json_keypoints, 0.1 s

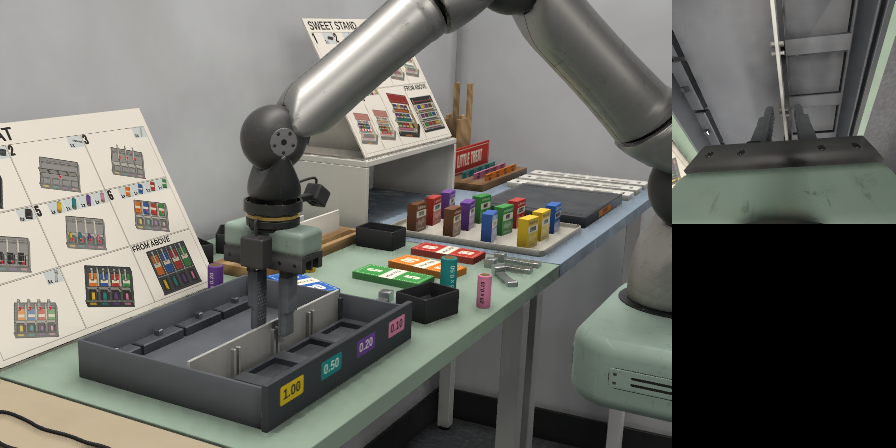R 440 410 51, 0 0 -100, -100 0 0, 29. Base. Camera -153 1290 415, 49 -84 -22, -86 -50 2
{"arm": {"points": [440.2, 409.9, 170.8, 464.5, 409.9, 50.8, 416.0, 409.9, 50.8]}, "base": [0.0, 0.0, 0.000]}

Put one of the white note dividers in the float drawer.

{"arm": {"points": [448.1, 392.7, 202.1, 472.3, 392.7, 82.1, 423.8, 392.7, 82.1]}}
